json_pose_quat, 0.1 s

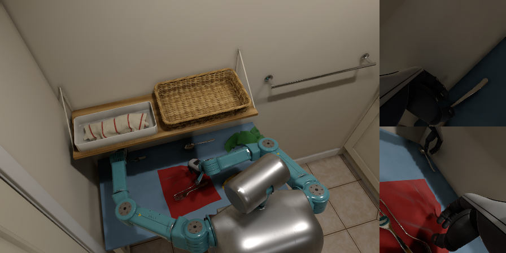R 474 133 69, -1 0 -100, 94 35 -1, 22, tips 14 28 124, 21 65 125, 4 66 126. L 690 459 57, 9 0 -100, -99 5 -9, 22, tips 15 -28 124, 22 -65 125, 4 -65 125. Base. Camera -212 324 1386, 59 -15 -79, -29 -96 -3
{"right": {"position": [0.474, 0.133, 0.069], "rotation": [0.005, -0.568, -0.823, 0.002], "gripper": 0.022, "thumb": [0.014, 0.028, 0.124], "index": [0.021, 0.065, 0.125], "middle": [0.004, 0.066, 0.126]}, "left": {"position": [0.690, 0.459, 0.057], "rotation": [0.032, -0.689, 0.724, -0.031], "gripper": 0.022, "thumb": [0.015, -0.028, 0.124], "index": [0.022, -0.065, 0.125], "middle": [0.004, -0.065, 0.125]}, "base": [0.000, 0.000, 0.000]}

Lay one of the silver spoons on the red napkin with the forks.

{"right": {"position": [0.479, 0.132, 0.070], "rotation": [0.005, -0.570, -0.822, 0.002], "thumb": [0.015, 0.028, 0.124], "index": [0.021, 0.064, 0.125]}, "left": {"rotation": [0.030, -0.689, 0.724, -0.030], "index": [0.021, -0.065, 0.125]}}
